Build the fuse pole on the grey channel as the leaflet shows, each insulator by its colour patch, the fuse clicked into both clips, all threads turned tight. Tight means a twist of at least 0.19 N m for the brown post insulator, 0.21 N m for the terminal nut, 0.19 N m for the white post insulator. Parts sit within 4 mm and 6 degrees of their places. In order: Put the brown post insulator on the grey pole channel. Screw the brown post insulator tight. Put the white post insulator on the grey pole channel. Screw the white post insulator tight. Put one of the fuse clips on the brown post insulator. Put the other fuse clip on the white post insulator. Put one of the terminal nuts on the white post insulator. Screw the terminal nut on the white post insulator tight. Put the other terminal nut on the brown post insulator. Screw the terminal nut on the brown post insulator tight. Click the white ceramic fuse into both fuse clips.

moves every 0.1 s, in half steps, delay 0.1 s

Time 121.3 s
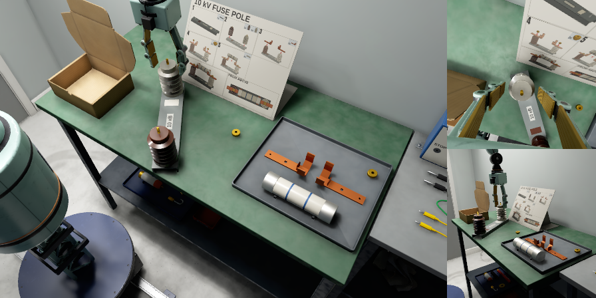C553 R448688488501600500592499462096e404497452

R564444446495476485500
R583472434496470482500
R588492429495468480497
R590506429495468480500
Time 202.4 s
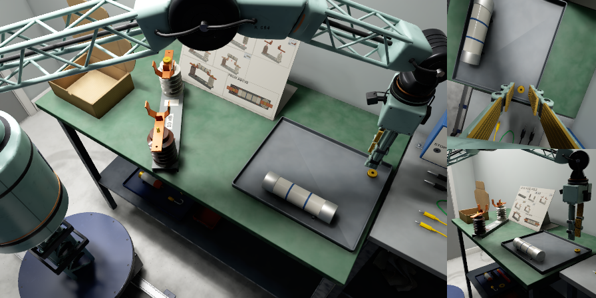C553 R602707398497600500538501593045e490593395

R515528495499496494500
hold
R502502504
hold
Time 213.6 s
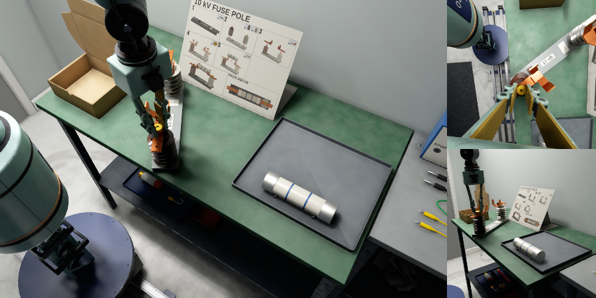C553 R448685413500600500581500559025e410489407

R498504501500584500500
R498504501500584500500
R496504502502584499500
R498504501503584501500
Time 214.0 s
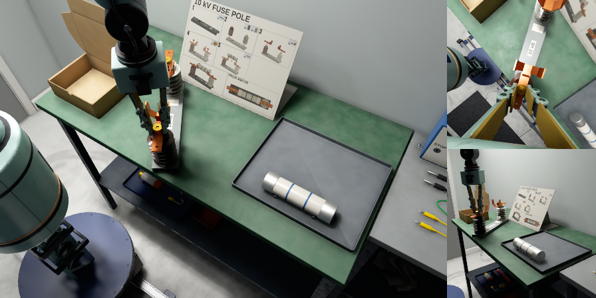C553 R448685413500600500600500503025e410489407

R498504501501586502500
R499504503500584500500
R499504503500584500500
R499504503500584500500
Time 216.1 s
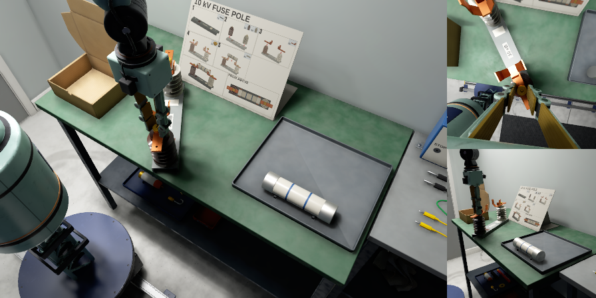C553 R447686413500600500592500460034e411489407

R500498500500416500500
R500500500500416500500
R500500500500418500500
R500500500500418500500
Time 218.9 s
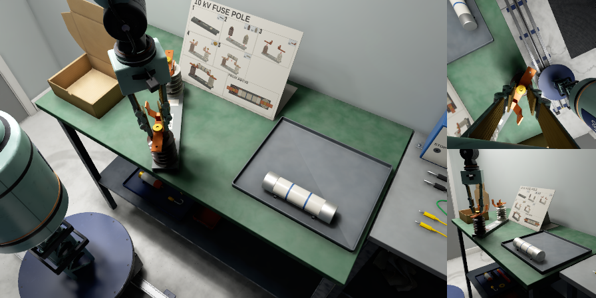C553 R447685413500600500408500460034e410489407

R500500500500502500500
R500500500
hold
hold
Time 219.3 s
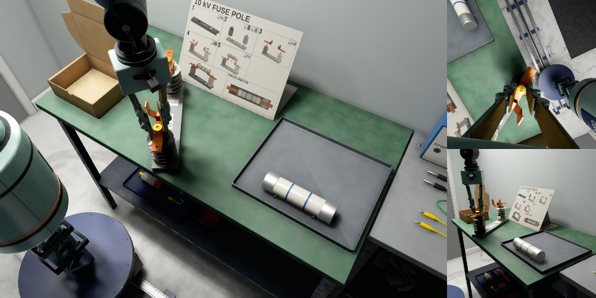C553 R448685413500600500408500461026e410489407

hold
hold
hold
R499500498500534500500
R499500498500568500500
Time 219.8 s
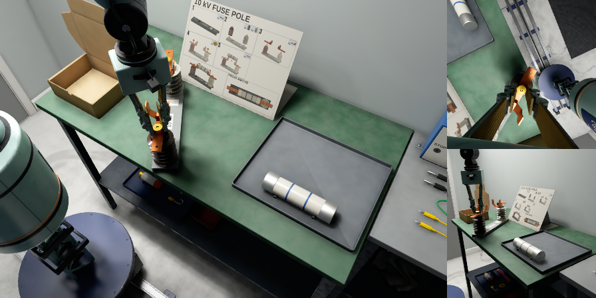C553 R448685413500600500405500468025e410489407

R499500498500584500500
R497500499500582500500
R497500499500584500500
R497500499500584500500
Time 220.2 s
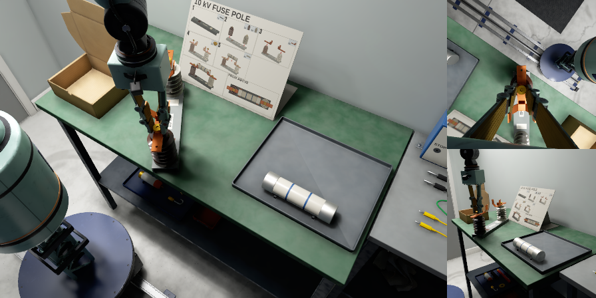C553 R448685413500600500404500527025e410489407

R497500499500584500500
R497500499500584500500
R497500499500584500500
R497500499500584500500
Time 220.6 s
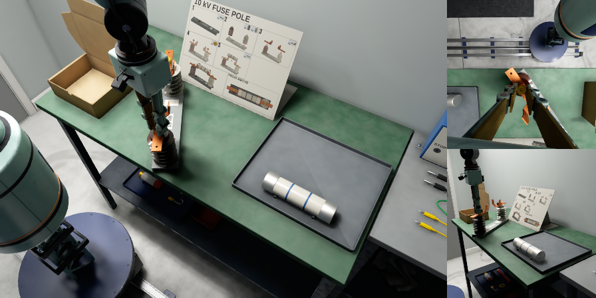C553 R448685413500600500436500577025e410489407

R497500499500584500500
R497500499500584500500
R497500499500584500500
R497500499501584502500
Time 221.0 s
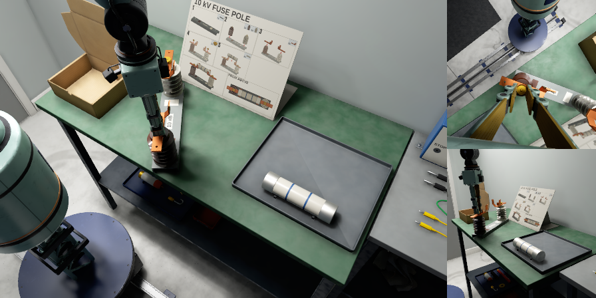C553 R448685413500600500491500600025e410489407

R497500499501584502500
R498500501500584500500
R496500502500584500500
R496500502500584500500
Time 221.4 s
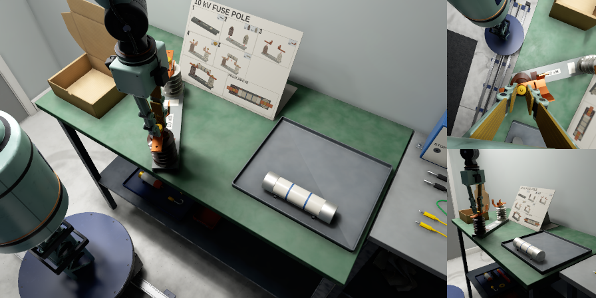C553 R448685413500600500549500587025e410489407

R498500501501584502500
R498500501501584502500
R498500501501584502500
R498500501500584500500
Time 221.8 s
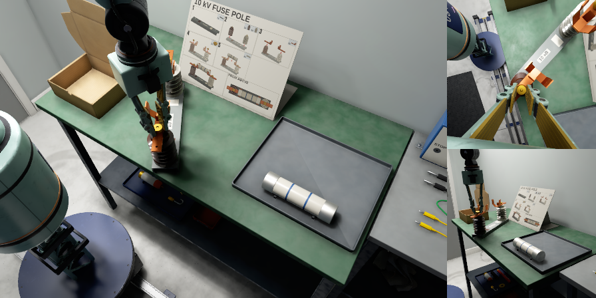C553 R448685413500600500590500543025e410489407

R498500501500584500500
R498500501500584500500
R498500501500584500500
R498500501502584499500
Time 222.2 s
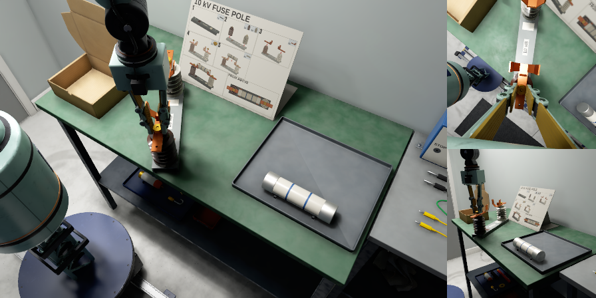C553 R448685413500600500599500484025e410489407

R498500501500584500500
R498500501500584500500
R499500503500584500500
R498500501500584500500
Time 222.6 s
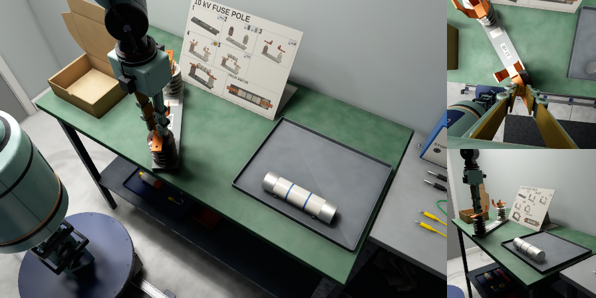C553 R447685413500600500572500431025e410489407

R498500501500582500510
R498500501502556499509
R498500501500524500500
R500500500500506500500
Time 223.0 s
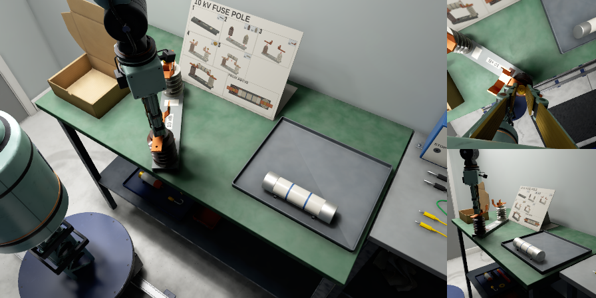C553 R447685413500600500540500408034e410489407

hold
hold
hold
R501500502500466500500
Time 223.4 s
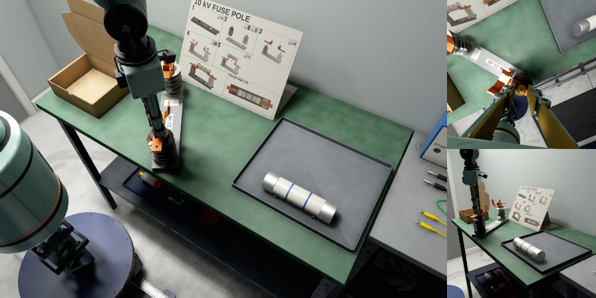C553 R447685413500600500539500408034e410489407

R500500500500432500500
R500500500500416500500
R500500500500416500500
R500500500500418500500
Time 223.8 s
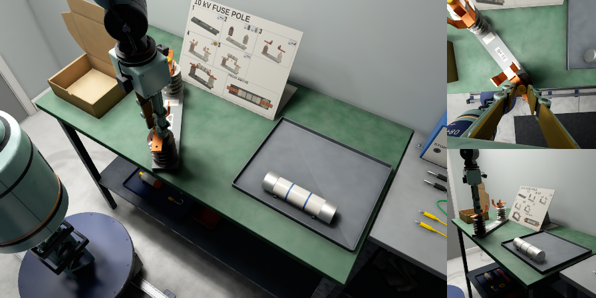C553 R447685413500600500581500441034e410489407

R500500500500418500500
R500500500500418500500
R500498500500416500500
R500498500500416500500
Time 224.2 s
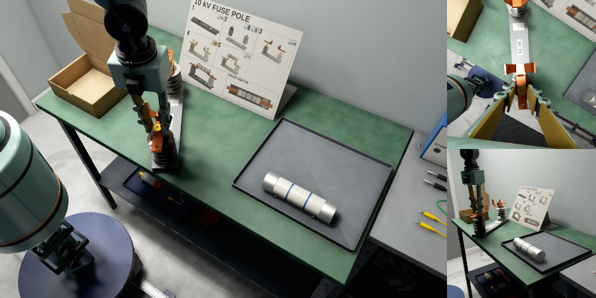C553 R447685413500600500600500497034e410489407

R500500500500418500500
R500500500500418500500
R500500500500418500500
R500500500500418500500
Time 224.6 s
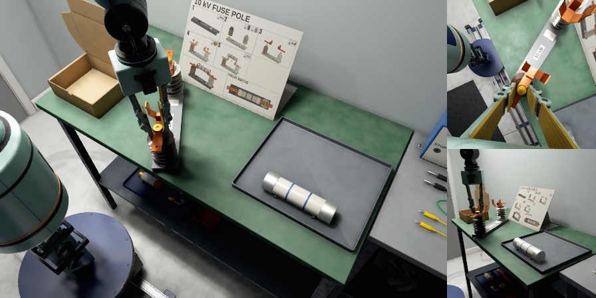C553 R447685413500600500584500554034e410489407

R500500500500416500500
R500500500500416500500
R500500500500418500500
R500500500500418500500
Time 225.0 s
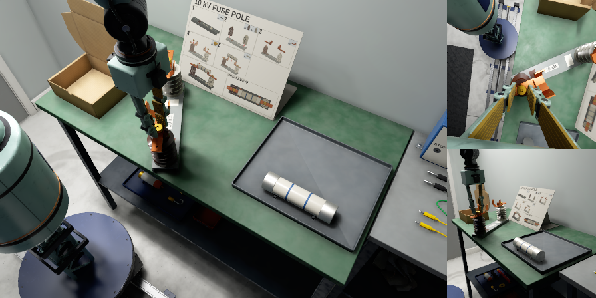C553 R447685413500600500538500592034e410489407

R500500500500416500500
R500500500500418500500
R500500500500418500500
R500500500500418500500
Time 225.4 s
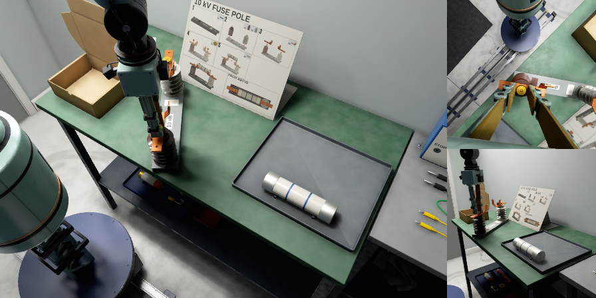C553 R447685413500600500479500598034e410489407

R500498500500418500500
R500500500500416500500
R500500500500416500500
R500500500500418500500
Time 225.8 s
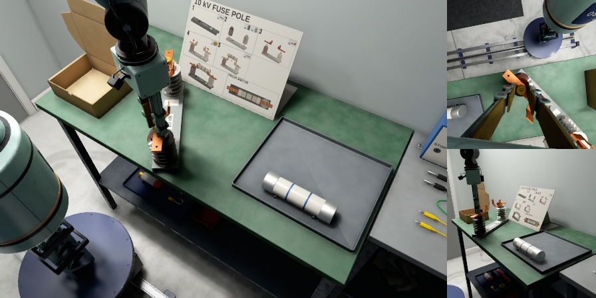C553 R447685413500600500427500568034e410489407

R500500500500418500500
R500500500500418500500
R500500500500418500500
R500500500500418500500
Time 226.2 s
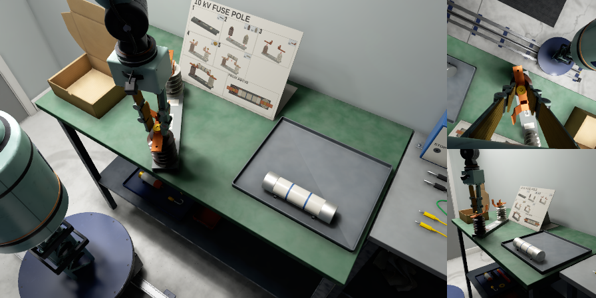C553 R447685413500600500401500515034e410489407

R500500500500418500500
R500500500500416500500
R500500500500416500500
R500500500500418500500
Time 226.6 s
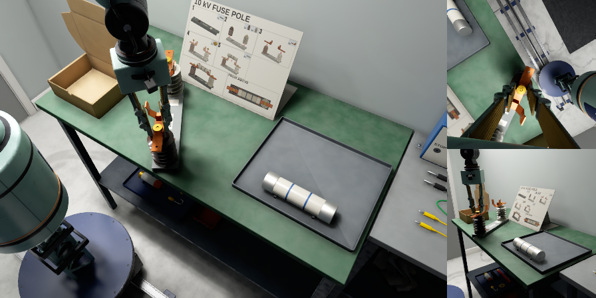C553 R447685413500600500410500456034e410489407

R499500498502418499500
R500500500502416499500
R500500500500418500500
R501500502500438500500
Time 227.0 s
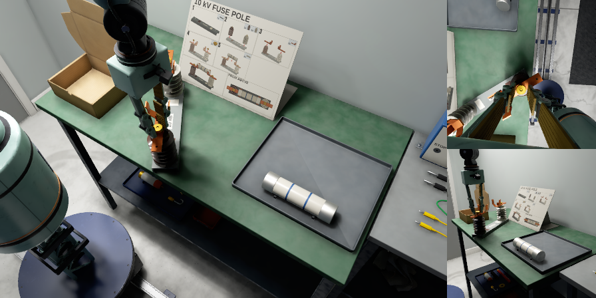C553 R447685413500600500451500413034e410489406

R500500500500470500500
hold
R500500500500500500480
hold
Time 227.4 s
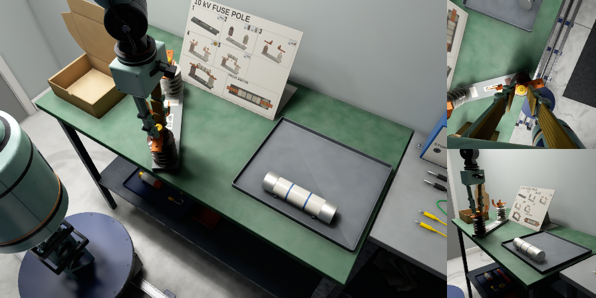C553 R447685413500600500463500407034e410489406

hold
hold
hold
hold
R500500500500534500500
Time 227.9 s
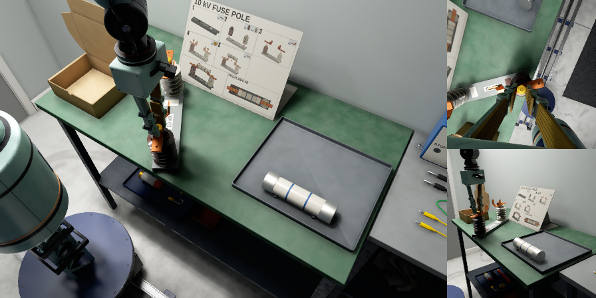C553 R447685413500600500463500407025e410489406

R500500500500568500500
R500500500500584500500
R500500500500582500500
R500500500500582500500
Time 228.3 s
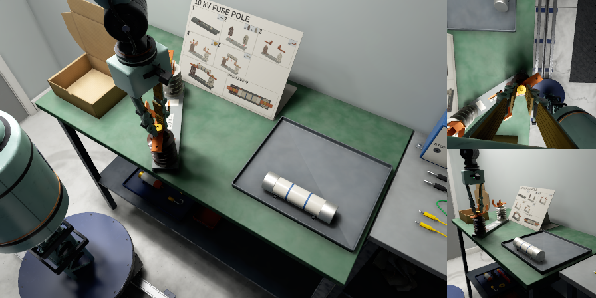C553 R447685413500600500425500434025e410489406

R500500500500582500500
R499500498500584500500
R499500498500584500500
R499500498500582500500
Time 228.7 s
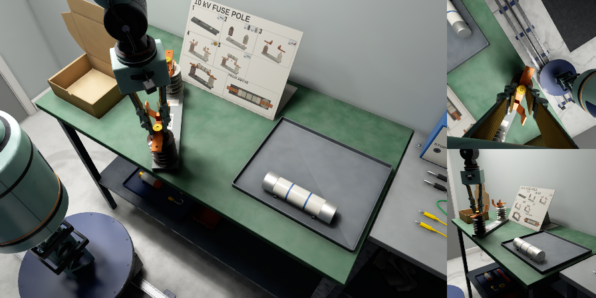C553 R448685413500600500401500488025e410489406

R497500499500582500500
R497500499500582500500
R497500499500582500500
R497500499501584502500
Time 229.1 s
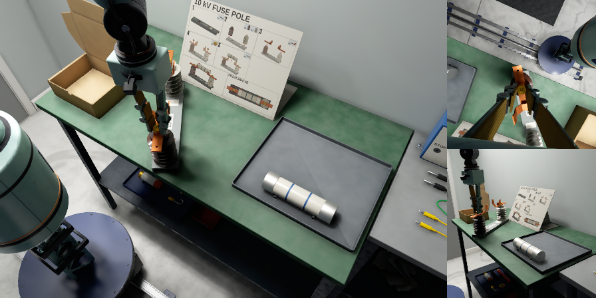C553 R448685413501600500411500546025e410489407

R497500499501584502500
R497500499500584500500
R497500499500582500500
R497500499501582502500
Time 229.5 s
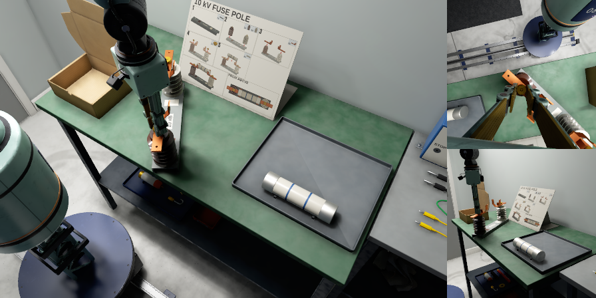C553 R448685413501600500453500588025e410489407

R497500499501582502500
R497500499501584502500
R497500499501584502500
R496500502501582502500
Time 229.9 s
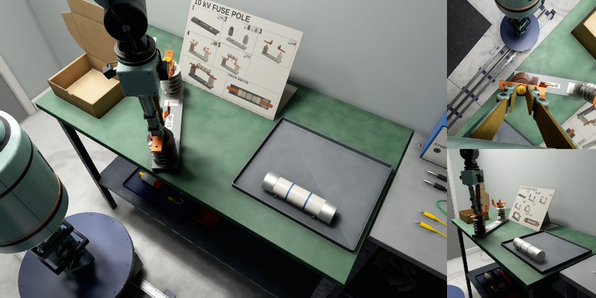C553 R448685413500600500512500599025e410489407

R496500502500582500500
R496500502501582502500
R498500501501584502500
R498500501503584501500
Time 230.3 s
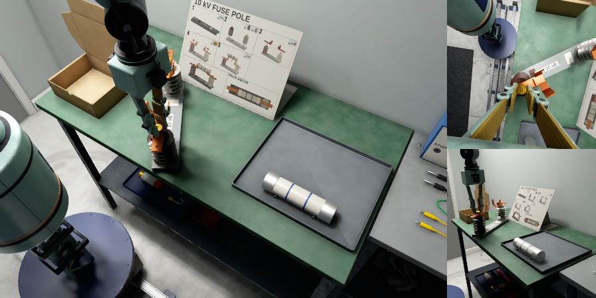C553 R448685413500600500566500575025e410489407

R496500502500584500500
R498500501500582500500
R496500502500582500500
R498500501503584501500
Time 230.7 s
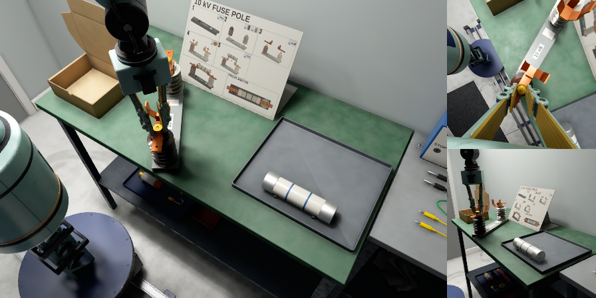C553 R448685413500600499597500525025e410489407

R498500501502584499500
R498500501502582499500
R499500503500582500500
R499500503500584500500
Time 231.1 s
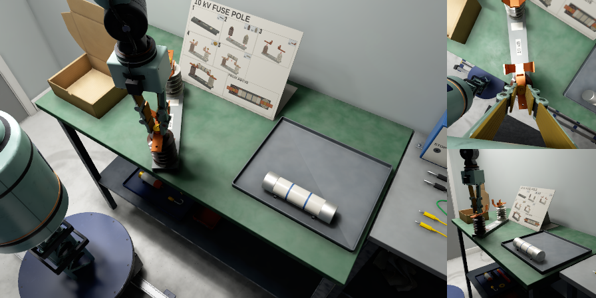C553 R448685413500600500594500465025e410489407

R499500503500584500500
R498500501500582500500
R498500501500582500510
R500500500500562500509
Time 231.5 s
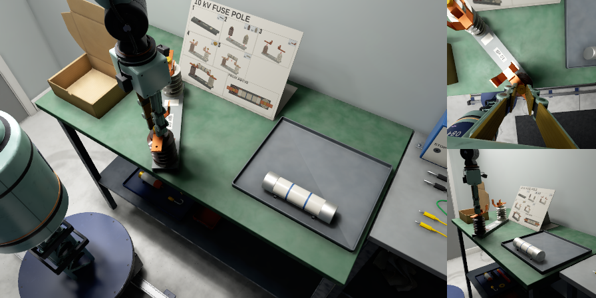C553 R447685413500600500557500418025e410489407

R500500500500530500500
R501500502
hold
hold
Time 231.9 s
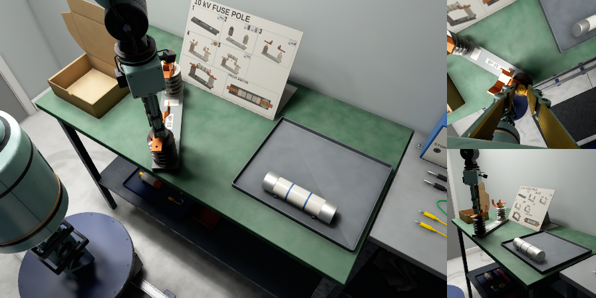C553 R447685413500600500539500408034e410489407

hold
R500500500500466500500
R500500500500434500500
R500500500500418500500
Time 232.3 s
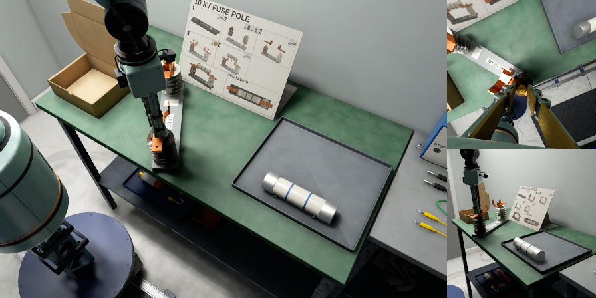C553 R447685413500600500553500415034e410489407

R500500500500416500500
R500500500500416500500
R500500500500416500500
R500500500500418500500
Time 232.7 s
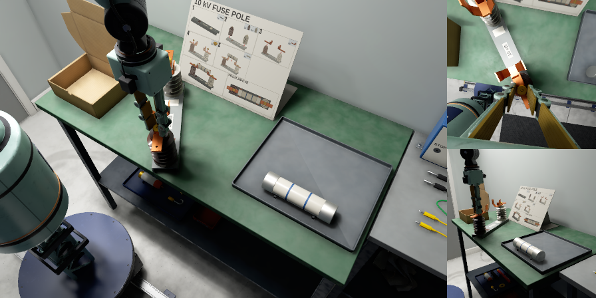C553 R447685413500600500592500461034e410489407

R500500500500418500500
R500500500500418500500
R500500500500418500500
R500500500500418500500
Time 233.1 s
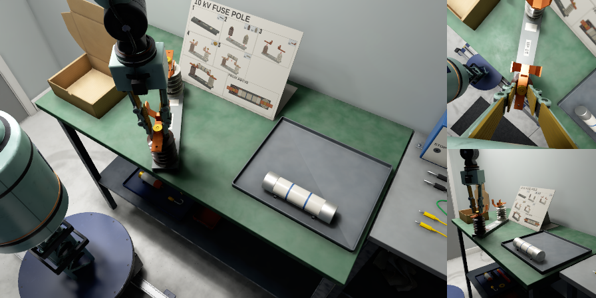C553 R447685414500600500598500520034e410489407

R500500500500416500500
R500500500500416500500
R500500500500418500500
R500500500500418500500
